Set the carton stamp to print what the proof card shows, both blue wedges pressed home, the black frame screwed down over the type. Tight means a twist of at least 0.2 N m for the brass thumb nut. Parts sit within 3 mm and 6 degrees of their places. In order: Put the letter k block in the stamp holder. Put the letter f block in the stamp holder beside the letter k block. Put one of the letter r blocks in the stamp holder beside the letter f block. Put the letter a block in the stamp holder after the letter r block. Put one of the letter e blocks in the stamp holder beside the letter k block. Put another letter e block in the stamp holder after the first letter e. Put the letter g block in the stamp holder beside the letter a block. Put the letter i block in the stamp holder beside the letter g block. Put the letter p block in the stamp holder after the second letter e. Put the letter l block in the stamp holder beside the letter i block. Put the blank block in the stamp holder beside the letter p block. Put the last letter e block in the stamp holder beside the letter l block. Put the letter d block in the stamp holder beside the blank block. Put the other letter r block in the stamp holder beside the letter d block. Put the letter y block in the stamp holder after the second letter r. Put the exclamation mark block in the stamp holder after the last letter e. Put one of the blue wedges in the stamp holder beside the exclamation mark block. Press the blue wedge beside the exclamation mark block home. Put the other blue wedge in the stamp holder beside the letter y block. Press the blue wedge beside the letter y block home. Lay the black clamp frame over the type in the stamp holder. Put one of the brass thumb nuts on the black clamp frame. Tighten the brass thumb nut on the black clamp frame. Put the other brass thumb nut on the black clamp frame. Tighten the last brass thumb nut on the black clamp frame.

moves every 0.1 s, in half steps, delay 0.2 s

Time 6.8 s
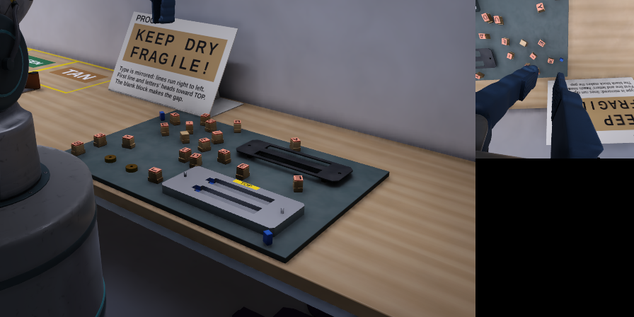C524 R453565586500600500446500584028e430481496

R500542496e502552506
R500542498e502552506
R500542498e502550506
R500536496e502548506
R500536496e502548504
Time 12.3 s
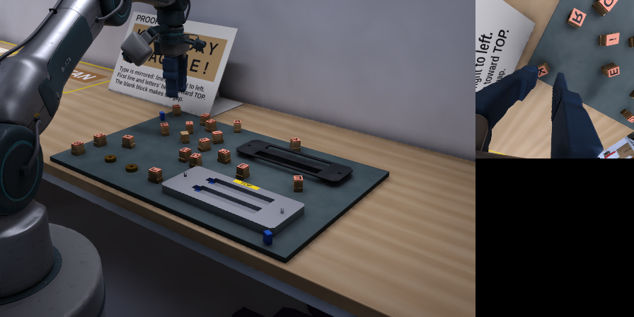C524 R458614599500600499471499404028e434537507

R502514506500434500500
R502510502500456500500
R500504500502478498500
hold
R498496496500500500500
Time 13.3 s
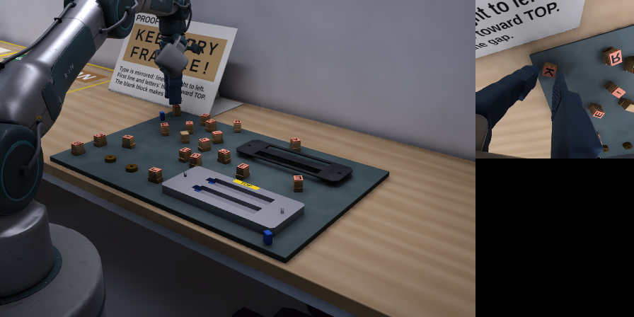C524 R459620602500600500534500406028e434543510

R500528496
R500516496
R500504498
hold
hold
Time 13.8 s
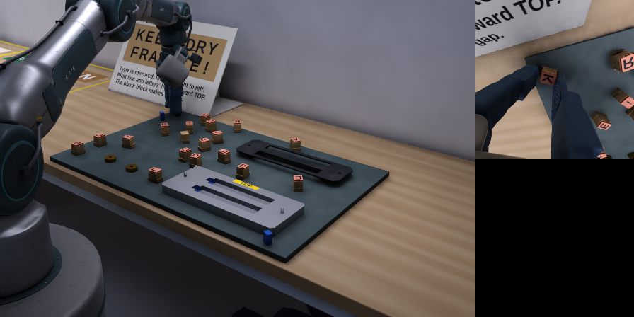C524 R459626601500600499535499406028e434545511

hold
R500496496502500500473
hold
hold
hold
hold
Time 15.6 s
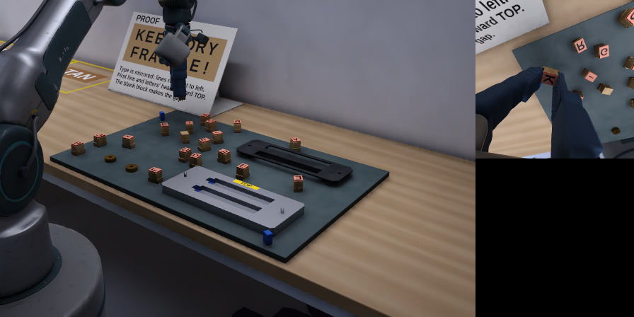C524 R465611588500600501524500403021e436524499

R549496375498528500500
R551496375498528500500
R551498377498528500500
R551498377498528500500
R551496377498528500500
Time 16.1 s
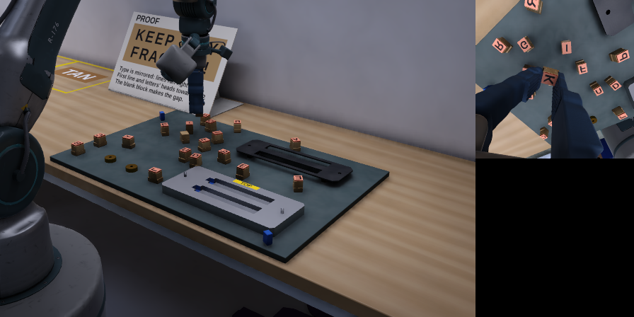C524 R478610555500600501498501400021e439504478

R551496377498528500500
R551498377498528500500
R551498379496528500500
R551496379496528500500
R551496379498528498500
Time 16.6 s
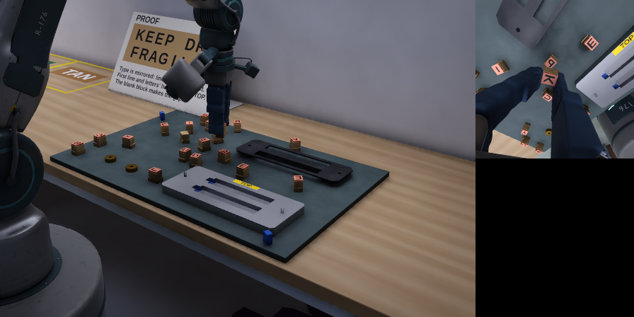C524 R491610522500600501472501404021e442493459

R551498377498528498500
R549498379498528500500
R549500385498528500500
R539512406498522498500
R528528432496516498500
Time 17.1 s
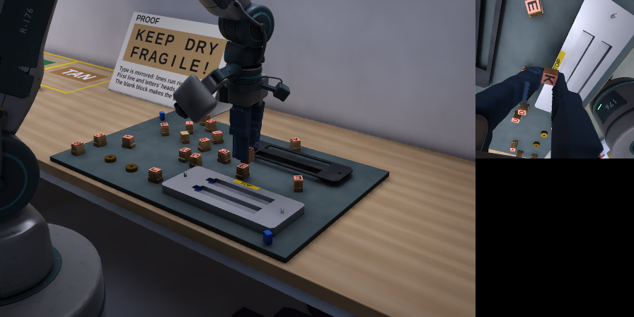C524 R504610489499600501448501414021e443489444

R516538465
R507538488498502500500
R500522500
R498506500
hold
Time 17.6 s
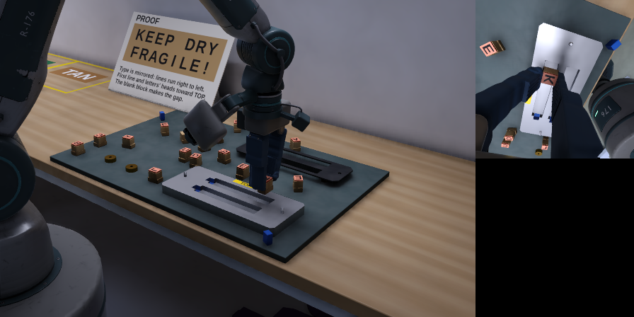C524 R511618474500600500438500421021e448490440

hold
hold
hold
R498498502
R496498504
hold
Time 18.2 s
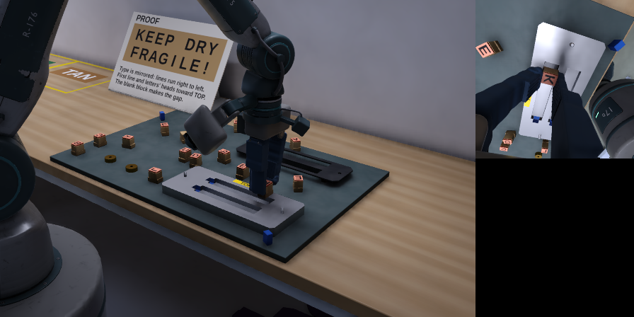C524 R511619474500600500438500421021e449490441

hold
hold
R502504494
R506510492
R504514492
R502514494
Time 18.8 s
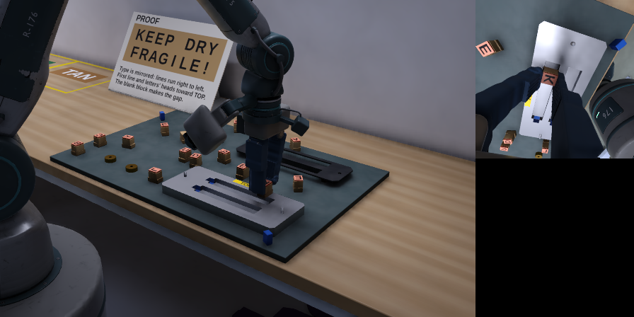C524 R511620474500600500438500421021e449490441

R498514496
R498512496
hold
R498502496
hold
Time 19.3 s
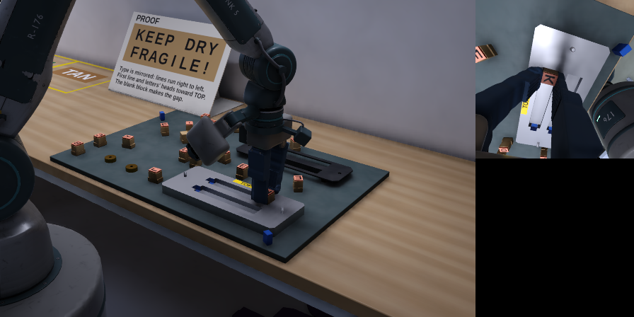C524 R512624473500600500438500421021e452492442

hold
R498500496500500500510
R498498496500500500508
hold
hold
hold
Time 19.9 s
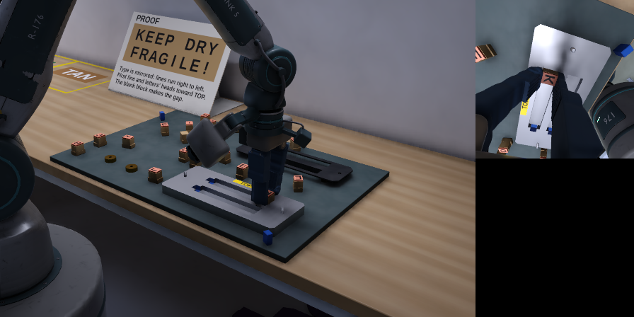C524 R512624473500600501439500421024e452492441

hold
R494494500
R494480500
R494464506
R486448529500504500500
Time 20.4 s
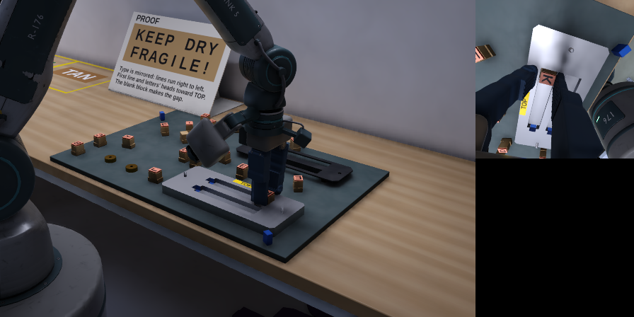C524 R511624473500600500438500421029e452492441

R473444557498508500500
R459462584498510500500
R448486603500514500500
R445498613502516500500
R445500613502514500500
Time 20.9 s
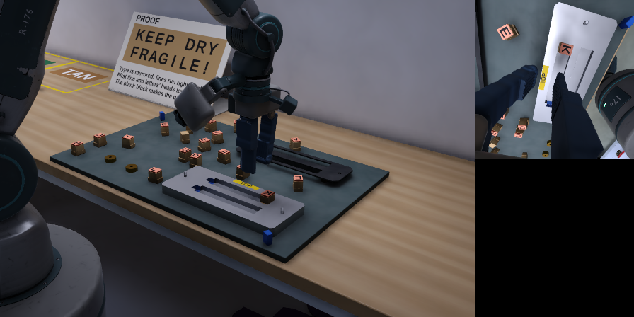C524 R505613486500600499434500425029e445489443

R445498611502514500500
R445498611502514502500
R445500613502514502500
R445502611502516500500
R450512605502514500500
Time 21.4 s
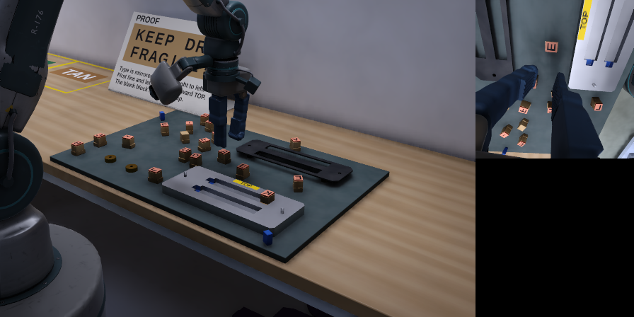C524 R491613517500600499424500435029e442492456

R457524590502510500500
R470530562502506502500
R482526535504504502500
R493516514
R498504502502500500500
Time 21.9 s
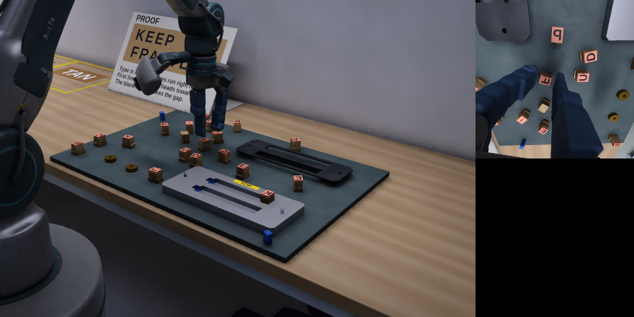C524 R481618540500600499418499443029e440500471

hold
hold
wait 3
R502498496
hold
hold
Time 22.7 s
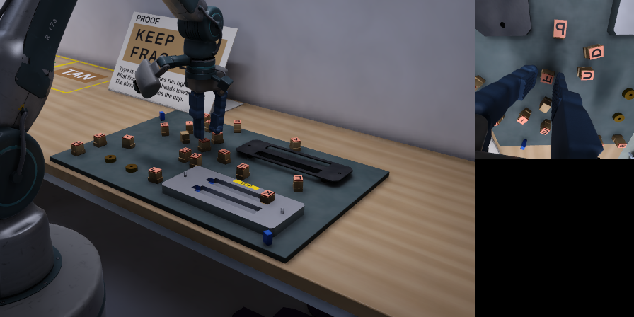C524 R480619541500600500418500443029e441501473

hold
R498510498
R498522498
R498530498
R500526498
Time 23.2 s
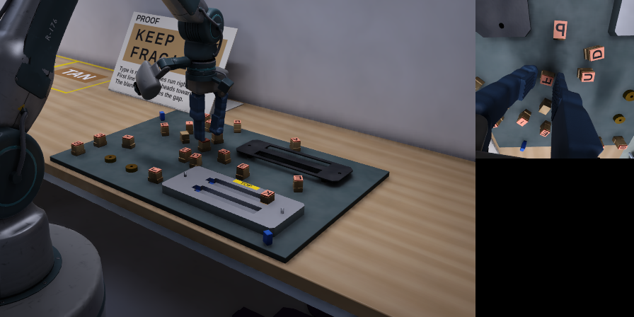C524 R480621541500600500418500443029e441501473

R500516498
hold
R500498498
R500498498500500500472
hold
hold
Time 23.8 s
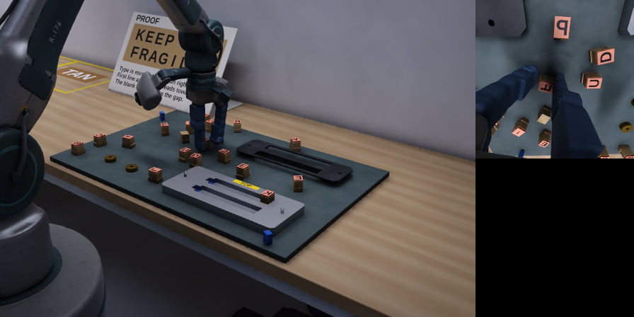C524 R481626541500600500418500443029e443503476

hold
hold
hold
hold
hold
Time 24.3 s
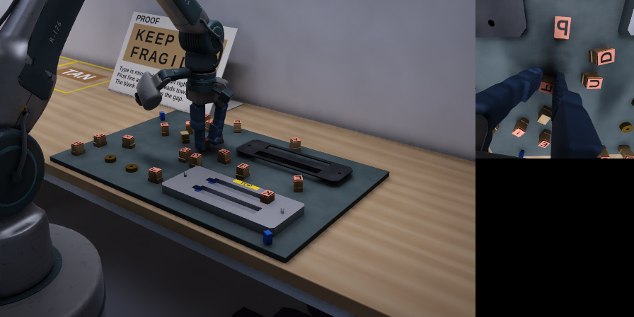C524 R481626541500600500418500443021e443504476

R500480498
R500458496502502500500
R505430482502516500500
R512418463500538500500
R524438437498570500500
R535472414498596500500
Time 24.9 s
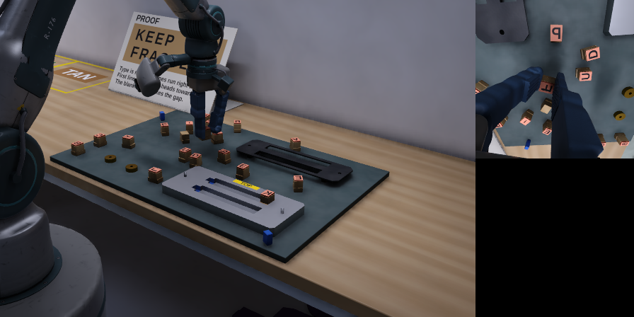C524 R481616539500600501413500451021e441500472

R540494402498608500500
R538498400498612500500
R536498400498612500500
R538498402498610498500
R538498402498610498500
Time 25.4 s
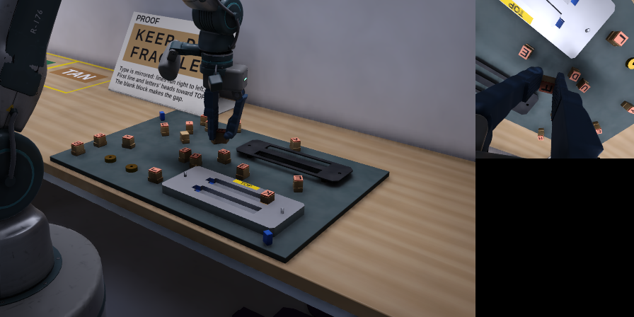C524 R490611516499600500408499540021e440492457

R538498402498610498500
R538498402498610498500
R538498402498610500500
R536498404496610500500
R533502408496606500500
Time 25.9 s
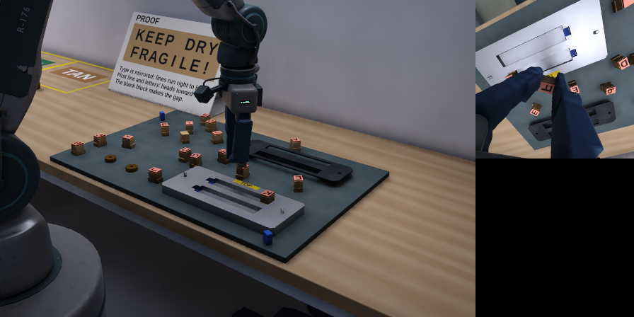C524 R501611489499600501487499599021e441488444

R528514426496586498500
R519530445496560498500
R510538473498532498500
R502536492
R498520498
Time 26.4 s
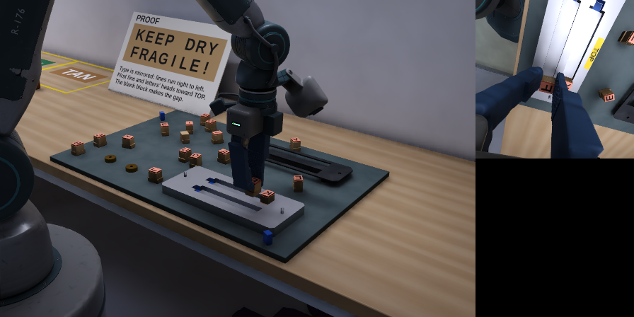C524 R508615470499600500560500580021e444488437

R498504500
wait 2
R498498500
hold
R496498502
hold
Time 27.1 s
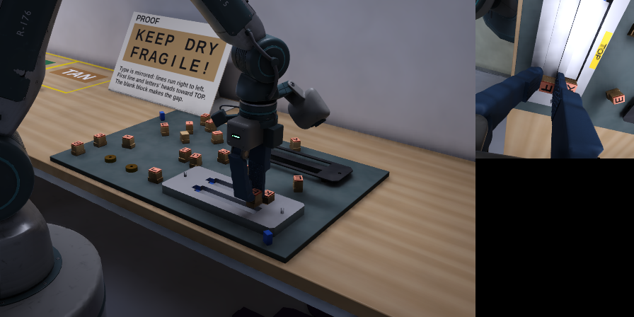C524 R508619469500600500562500579021e447489438

R496498502
R496498500
hold
hold
R500504498
R500512498
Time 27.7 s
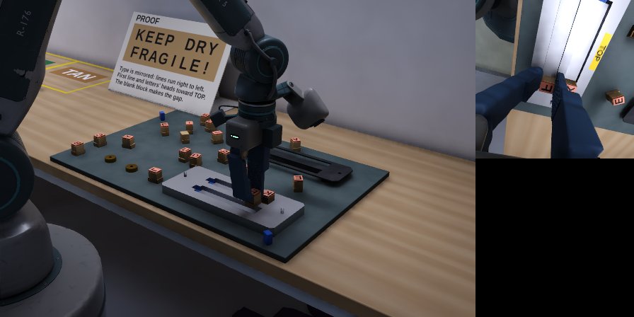C524 R508619470500600500562500579021e447489438

R500514498
R498514498
R498512496
R498510496
R498504498
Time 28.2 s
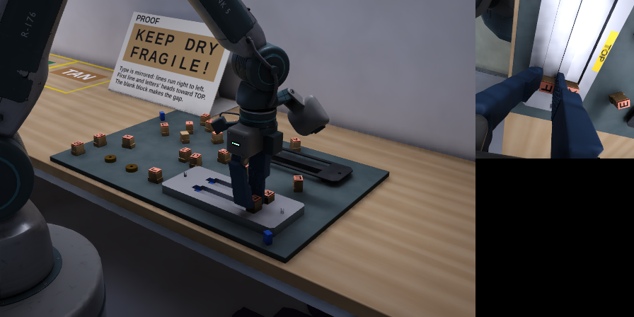C524 R508623469500600500561500579021e449490439

R498502498
hold
hold
R498500498498500500510
R498500498498500500508
hold
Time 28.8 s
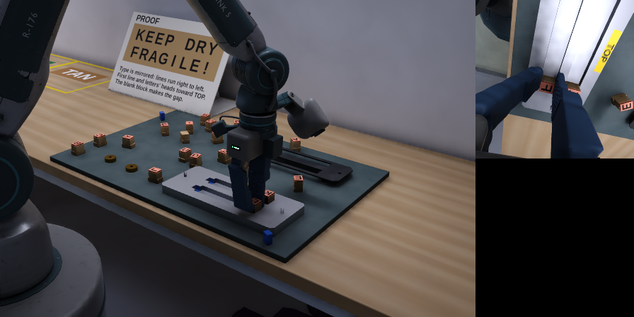C524 R508624469500600500562500579021e450490440

hold
R498498500
R498496502
R498486502
R498470502
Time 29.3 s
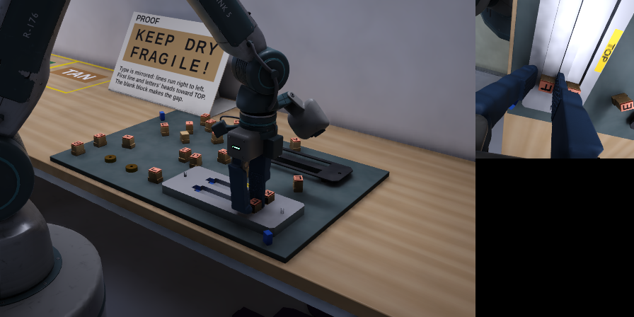C524 R509624469500600500561500579029e450491440

R497454520502496500500
R493444554500490500500
R489454590500484500500
R487476615500480500500
R487494627500478500500
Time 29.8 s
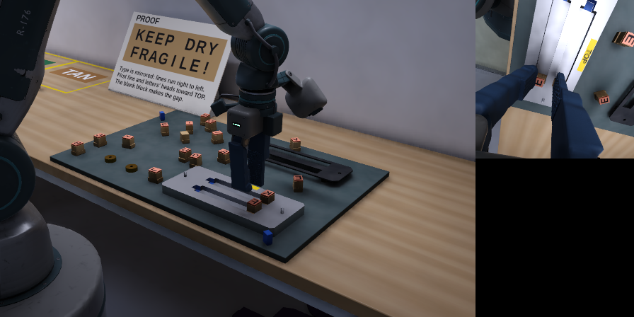C524 R508615477500600500558500582029e446489440

R486500631502476500500
R484498631502476500500
R484498629502476500500
R484500631502476500500
R486500631502476500500
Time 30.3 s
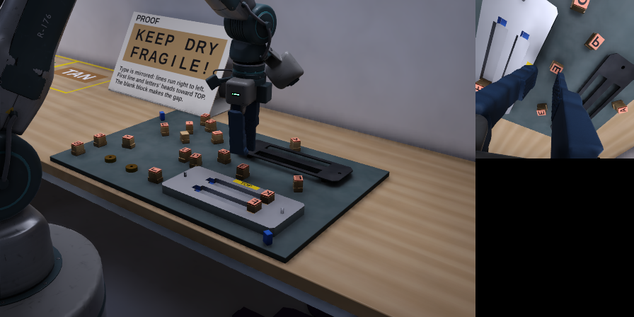C524 R505613511500600499539501592029e448494455

R486498631504476500500
R486498629504476500500
R486500629502476500500
R488500632502476500500
R489508628502478500500
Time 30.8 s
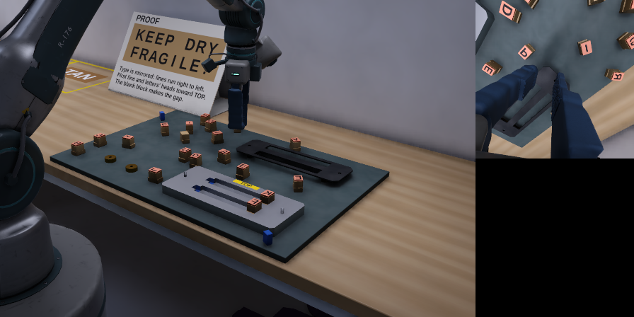C524 R502613546500600499518501598029e451506474

R489518618504478500500
R491528592504482500500
R495530558504488500500
R496522528
R500508508
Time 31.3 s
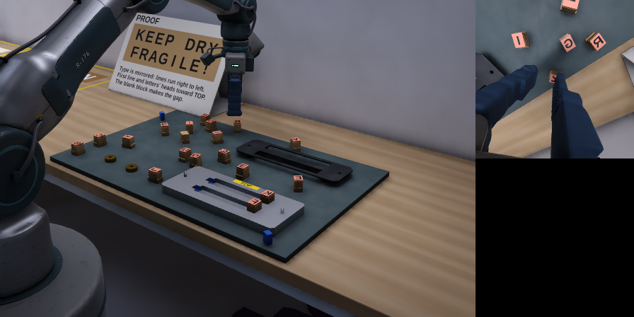C524 R499617576500600499499501600029e453528495

hold
hold
R502498498500500500500
R500500498
R500510498
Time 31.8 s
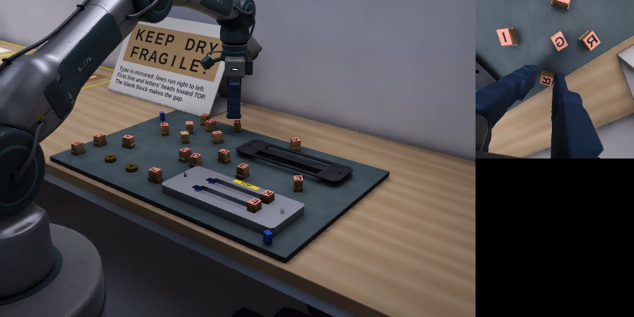C524 R499619578500600500498500600029e453532497

R502520496
R502528496
R500526496
R498516496
hold
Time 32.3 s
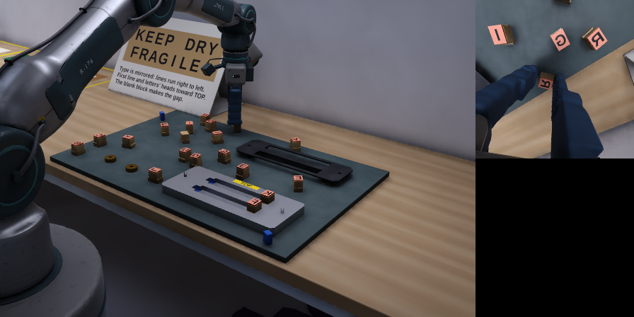C524 R499624578500600500498500600029e454534498

R500498496
R500498496500500500472
hold
hold
hold
hold
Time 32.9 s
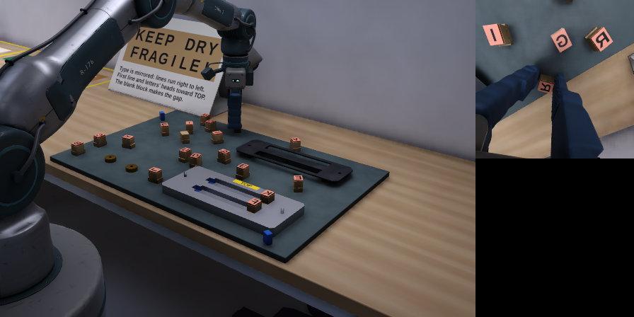C524 R499626578500600499498501600022e454535498

hold
hold
hold
R500494494
hold
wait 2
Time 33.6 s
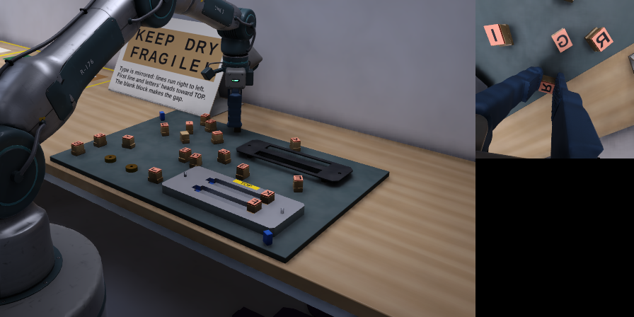C524 R499626578500600499498501600021e454535498

R500482498
R500460494502502500500
R501430480502504500500
R502416460500506500500
R503436422498514500500
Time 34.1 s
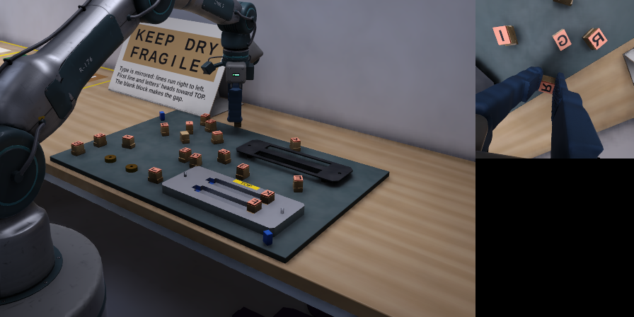C524 R500621577500600500499500600021e454533497

R504472388498520500500
R508492370500524500500
R508496368500524500500
R508498368498524502500
R506498368496524502500
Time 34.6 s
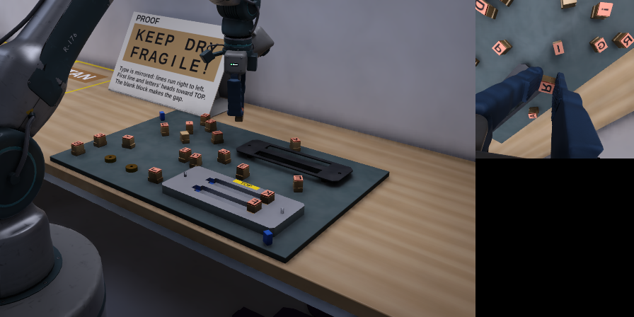C524 R501610552501600501515499599021e451512481

R508496370498524500500
R508496370498522500500
R506498370498522500500
R506498370498524500500
R508498370496524500500
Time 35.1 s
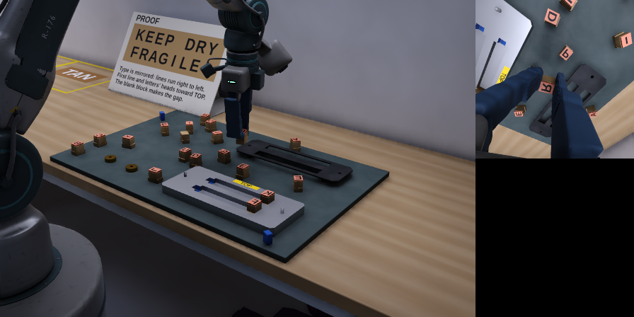C524 R502610518500600501536499593021e447496460

R507496372496524500500
R507498374498522500500
R507500380498522500500
R504516404498518500500
R504530434496512500500
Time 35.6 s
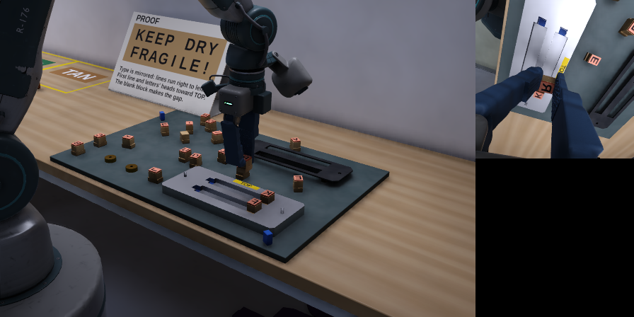C524 R504611484500600501555499583021e442488442

R502538468
R501536490
R498520500
hold
R498498500
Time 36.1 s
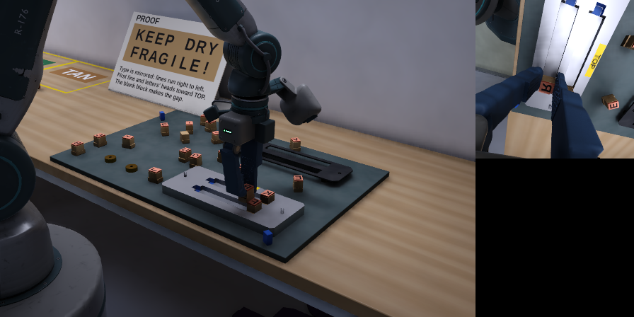C524 R505619472499600499561501579021e445488439

hold
hold
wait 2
R496498502
hold
hold
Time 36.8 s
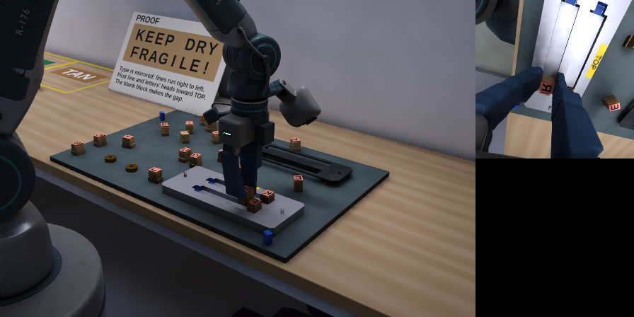C524 R505619472500600499561501579021e445488439

hold
R500504498
R502510498
R502514498
R500514498
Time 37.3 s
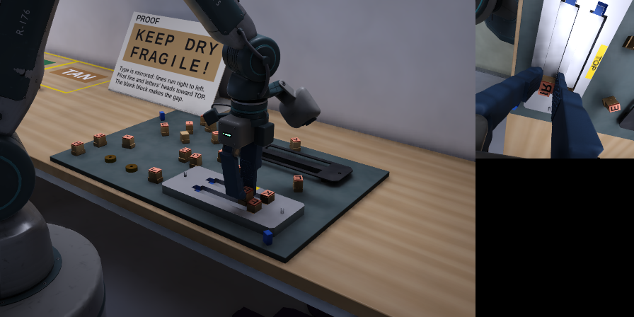C524 R505620472500600500561501579021e446489439

R498514496
R500512496502500498500
R500506498
hold
hold
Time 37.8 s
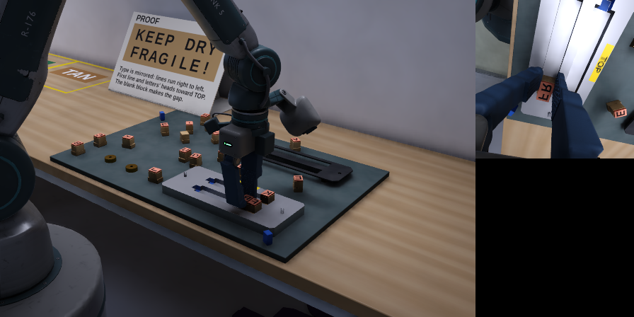C524 R505624472500600500561500579021e448490440

R500498498500500500510
R500498498500500500507
hold
hold
hold
R498496500
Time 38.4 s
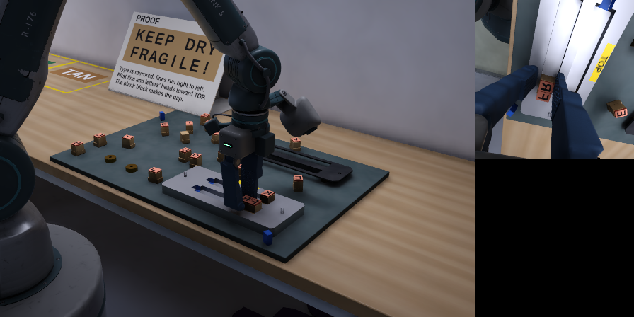C524 R505624472500600500561500579028e448490440

R500492502
R500478504
R500462508500498500500
R510448535500488500500
R526446570500476500500
R538464600500466500500
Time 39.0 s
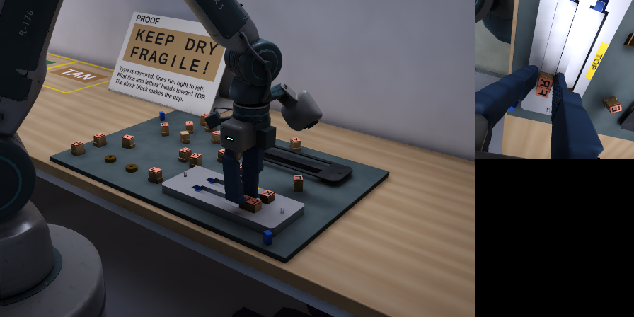C524 R506620473500600500561500579028e446489440

R545488617500460500500
R547498625500456500500
R547500625502456500500
R547498625502456500500
R549498625504456500500
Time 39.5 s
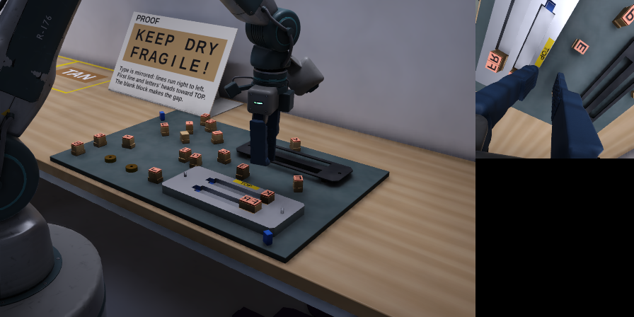C524 R516613499500600499534501594028e453495452

R549500625504458498500
R547502623504458498500
R545510619502460498500
R542522607502464500500
R528530576502476500500
